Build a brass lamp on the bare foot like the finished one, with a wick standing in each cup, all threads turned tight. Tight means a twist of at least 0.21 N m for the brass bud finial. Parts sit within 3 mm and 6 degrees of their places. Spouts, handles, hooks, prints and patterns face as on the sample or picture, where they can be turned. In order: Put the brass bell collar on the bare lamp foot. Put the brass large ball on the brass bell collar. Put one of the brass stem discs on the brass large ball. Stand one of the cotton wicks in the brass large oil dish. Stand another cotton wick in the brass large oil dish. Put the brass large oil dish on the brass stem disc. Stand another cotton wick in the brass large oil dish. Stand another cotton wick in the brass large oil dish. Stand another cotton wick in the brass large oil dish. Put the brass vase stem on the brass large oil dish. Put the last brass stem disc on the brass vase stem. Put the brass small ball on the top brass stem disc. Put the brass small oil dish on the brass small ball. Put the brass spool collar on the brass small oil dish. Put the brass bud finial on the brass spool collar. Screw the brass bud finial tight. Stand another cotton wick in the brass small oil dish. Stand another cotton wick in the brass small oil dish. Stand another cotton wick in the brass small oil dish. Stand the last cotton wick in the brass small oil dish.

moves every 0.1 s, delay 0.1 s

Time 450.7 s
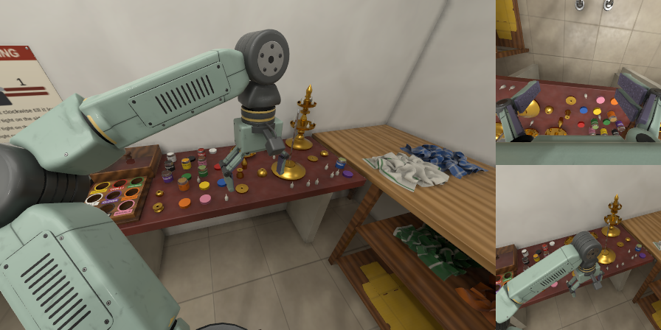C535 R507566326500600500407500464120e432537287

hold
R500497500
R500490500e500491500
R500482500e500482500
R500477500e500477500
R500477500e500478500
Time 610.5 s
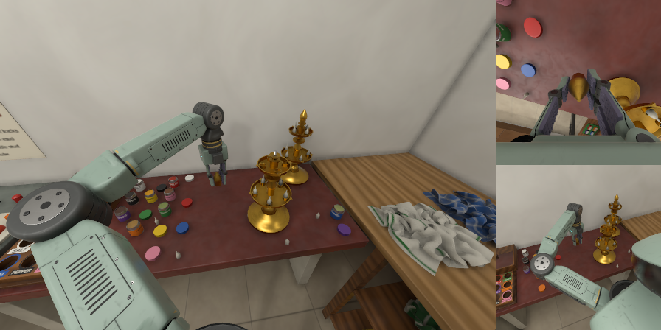C536 R474600368500600500587500549029e425558294

R525456491
R526458490
R528459489e517483508
R530459488e518485509
R533462488
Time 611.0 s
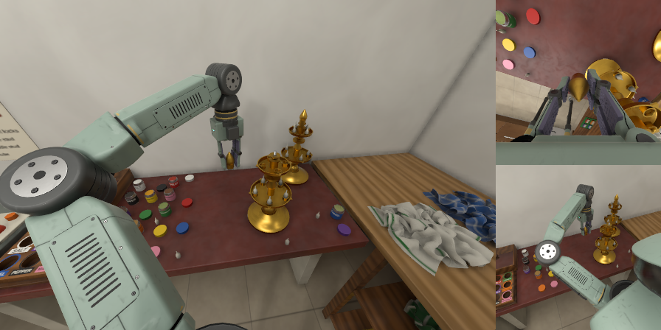C535 R489576363500600500587500549029e434544297

R534465487
R538469485
R542474484
R544482483
R545489484e524490510
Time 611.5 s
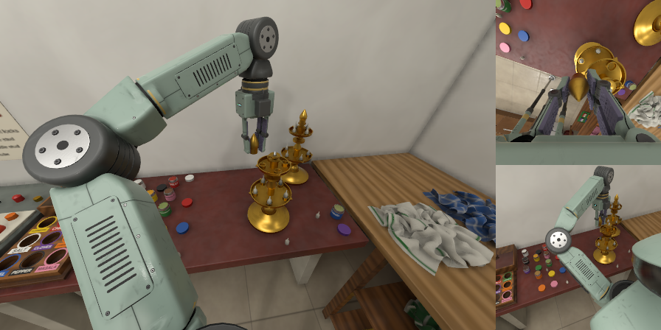C535 R509558355500600500587500549029e447533300

R540498489e521497512
R530504496e516501512
R514505505
R501503511
R497501509
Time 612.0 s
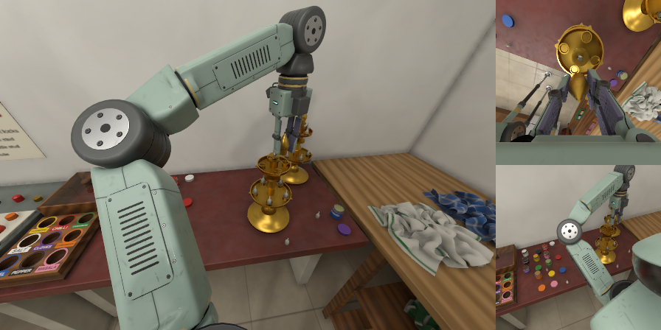C536 R527557351499600500587501549029e457531306

R498500504
R499500501
hold
hold
hold
R500499500
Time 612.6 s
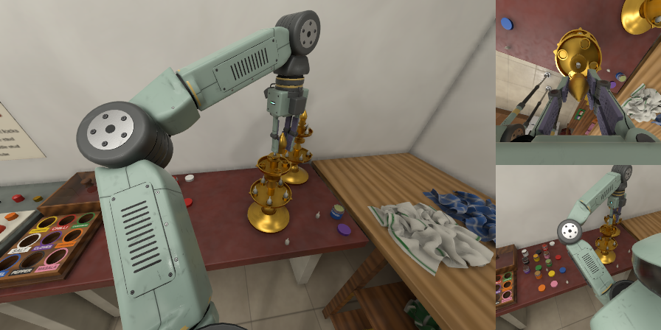C536 R526557353500600500587500549029e457532307

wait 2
R495500508
R491501515
R493503512
R497503505
R499504501
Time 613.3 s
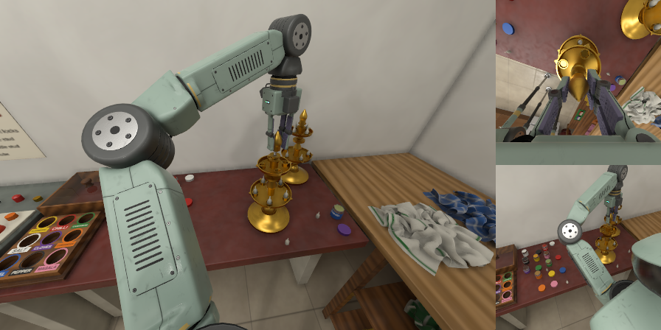C536 R523558358500600499587500549029e457533307

R499507500
R500509500
R500508500
R500504500
hold
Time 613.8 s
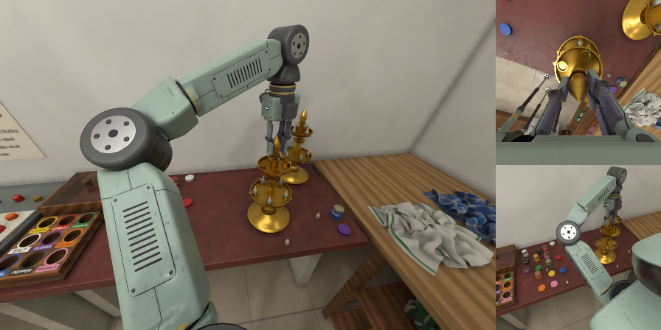C535 R523562358500600500587500549029e456534308

hold
R500502500500522500500
R500502500500545500500
R500502500500553500500
R500502500500554500500
R500502500500555500500
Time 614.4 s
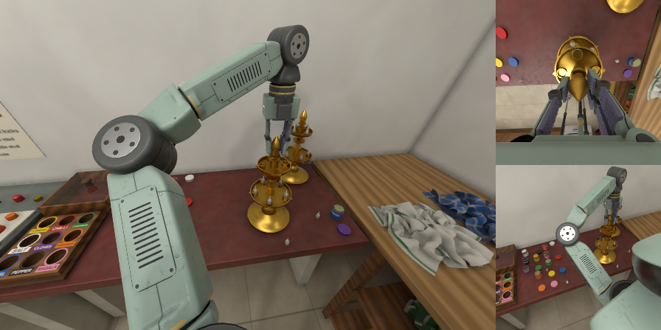C535 R523562358500600500600500499029e456539311

R500502500500555500500e501508505
R500501500500554500500e500502501
R500501500500555500500e500500500
R500501500500554500500e500500500
R500501500500554500500e500500500
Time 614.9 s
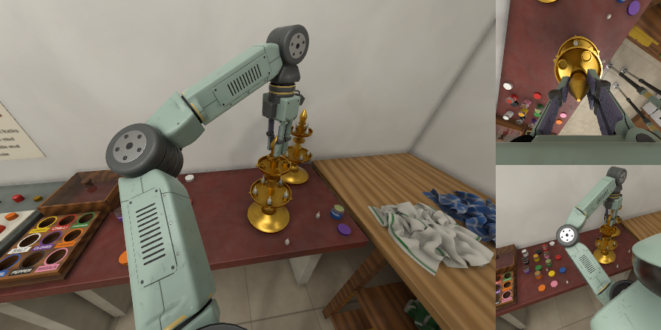C535 R523562358500600500550500414029e456542314

R500501500500554500500e500500500
R500501499500555500500e499500500
R500501499500554500500e499501500
R500501499500554500500e499501500
R500501500500554500500e499501500
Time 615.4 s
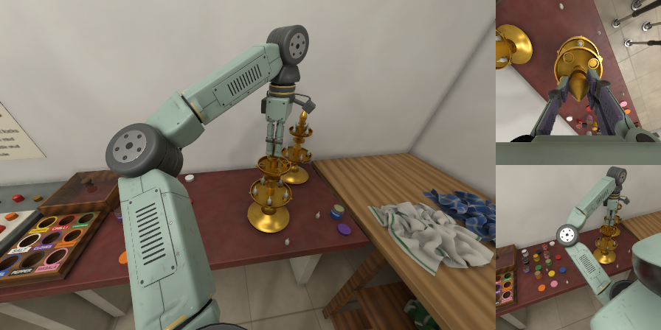C536 R523562358500600500452500412029e456542314

R500501500500554500500e499501500
R500501500500554500500e499501500
R500501500500555500500e499501499
R499501500501554500500e498501499
R499501500501554500500e499501500
